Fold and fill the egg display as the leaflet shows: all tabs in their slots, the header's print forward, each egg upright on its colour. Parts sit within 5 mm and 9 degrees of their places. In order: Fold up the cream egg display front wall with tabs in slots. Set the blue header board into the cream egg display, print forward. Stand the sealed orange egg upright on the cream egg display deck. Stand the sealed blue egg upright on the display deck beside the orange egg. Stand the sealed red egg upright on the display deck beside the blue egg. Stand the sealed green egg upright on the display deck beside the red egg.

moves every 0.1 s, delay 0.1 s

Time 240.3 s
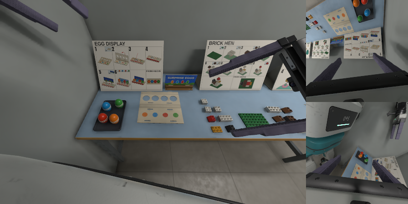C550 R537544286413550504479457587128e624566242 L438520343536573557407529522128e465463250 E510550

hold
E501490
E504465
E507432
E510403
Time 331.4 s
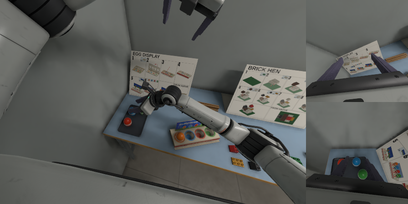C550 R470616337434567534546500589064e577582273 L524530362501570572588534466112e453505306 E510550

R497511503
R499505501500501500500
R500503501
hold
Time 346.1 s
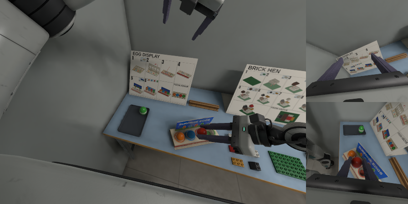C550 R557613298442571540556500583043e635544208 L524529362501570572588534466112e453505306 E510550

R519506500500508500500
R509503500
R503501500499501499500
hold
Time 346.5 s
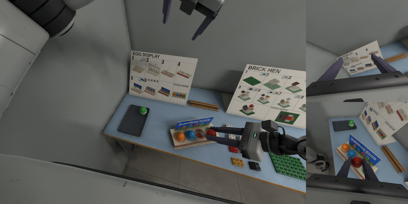C550 R565616298446571546565500576043e635540206 L524529362501570572588534466112e453505306 E510550

hold
hold
hold
hold
R498503505
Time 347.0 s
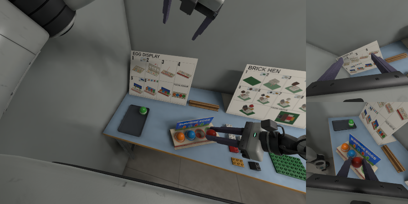C550 R565615298447571546565500576043e635540206 L524529362501570572588534466112e453505306 E510550

R495507510
R493512515
R492516517
R494518513
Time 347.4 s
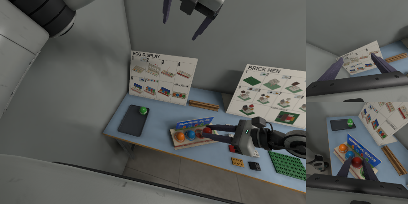C550 R562620304446571546565500576043e634550211 L524529362501570572588534466112e453505306 E510550

R497520507
R499519502
R500515500
R500510500
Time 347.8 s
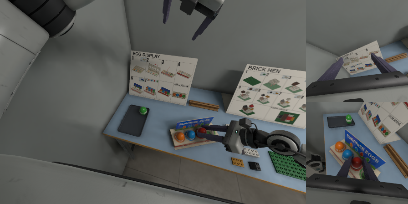C550 R561628306446571546565500576043e633556214 L524529362501570572588534466112e453505306 E510550

R500506500500500500506
R500503500
hold
hold
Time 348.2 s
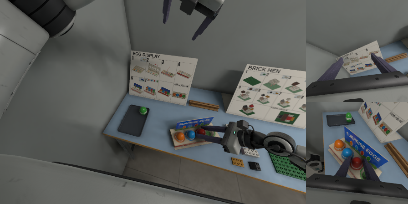C550 R561630306446571546565500576049e633557214 L524529362501570572588534466112e453505306 E510550

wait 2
R502493498
R504484497
R506473495
R505465495501500500515
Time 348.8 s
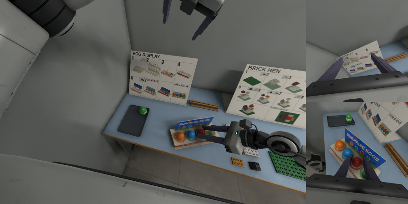C550 R562625305447571546565500576049e634551212 L524529362501570572588534466112e453505306 E510550

R497463498501498501500
R485466504500496501500
R468474511500495501500e498515521
R453482517501495502500
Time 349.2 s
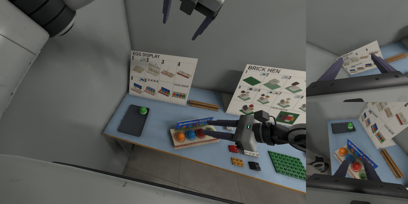C550 R558610305445570544562500578064e634550214 L524529362501570572588534466112e453505306 E510550

R447489521501495501500
R445495523501496501500
R445498524
R445500523500499500500
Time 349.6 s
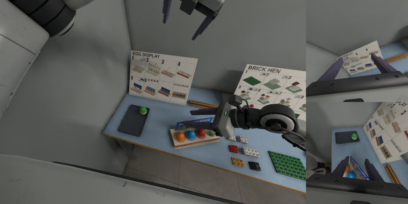C550 R535606315440569541557500582064e625567236 L524529362501570572588534466112e453505306 E510550

R445502525501499500500
R446504526501499500500
R447505526
R448506527
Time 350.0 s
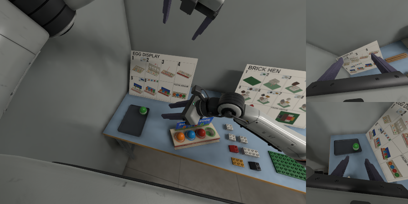C550 R510607326440569540555500583064e607577257 L524529362501570572588534466112e453505306 E510550

R452509526
R458514522
R470520517
R481524512
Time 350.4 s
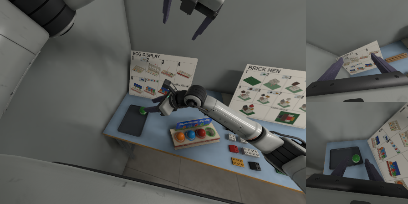C550 R490612336440569540555500583064e590581268 L524529362501570572588534466112e453505306 E510550

R491521506
R496513503
R499506501500499500500
hold
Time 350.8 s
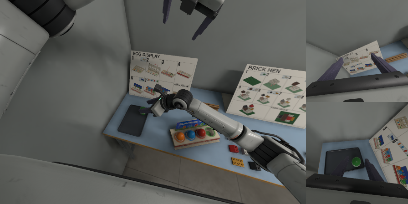C550 R486619339440569540555500583064e586583268 L524529362501570572588534466112e453505306 E510550

hold
R500500500
hold
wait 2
R498505501
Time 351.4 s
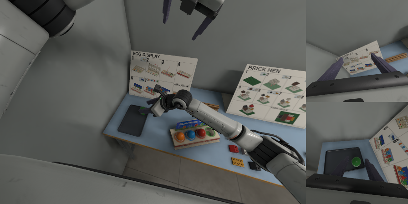C550 R486619339439569540555500584064e586583268 L524529362501570572588534466112e453505306 E510550

R496511503
R493517504
R491520505
R493517505
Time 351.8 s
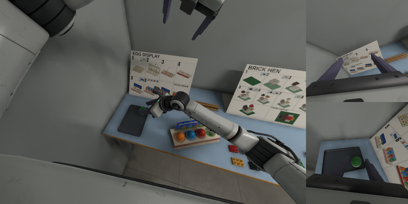C550 R483625340439569539555500584064e583585268 L524529362501570572588534466112e453505306 E510550

R496512504
R498506502
hold
R500500500
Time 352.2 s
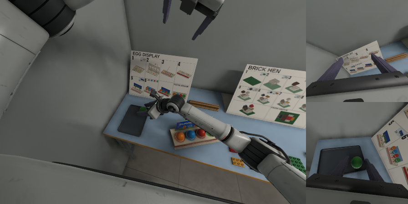C550 R482629342439569540555500584064e581586268 L524529362501570572588534466112e453505306 E510550

R500500500500500500495
hold
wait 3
R500500500500500500495
hold
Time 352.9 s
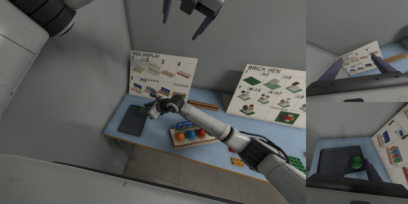C550 R482629342439569540555500584054e581586268 L524529362501570572588534466112e453505306 E510550

R500500500500500500495
hold
R500500500500500500495
hold
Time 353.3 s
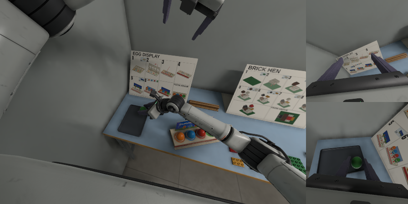C550 R482629342439569540555500584044e581586268 L524529362501570572588534466112e453505306 E510550

R500500500500500500497
hold
hold
R501492499
R504482497
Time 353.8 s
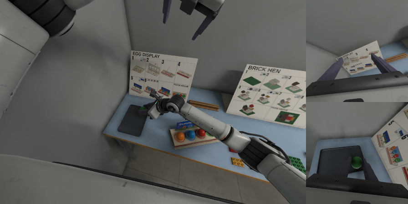C550 R482628342439569540555500584042e581586268 L524529362501570572588534466112e453505306 E510550

R510472495
R516465492
R528466487e531486495
R540472481e540486486
